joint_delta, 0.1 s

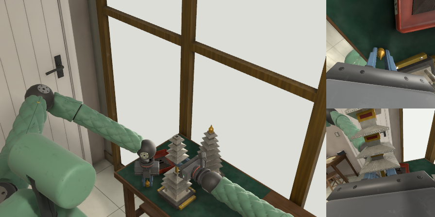R joints 79 49 -98 114 -136 -14 -148, 741 2 224, 28 96 0, 96 -28 0, 25. L joints 100 35 -124 107 89 -61 100, 724 139 14, 0 1 -100, 50 -86 -1, 21. Torso joints 645. Camera -350 -586 1314, 71 42 -56, 51 -86 -1

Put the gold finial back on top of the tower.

R470495503486491488483490 L500500500500500500500479
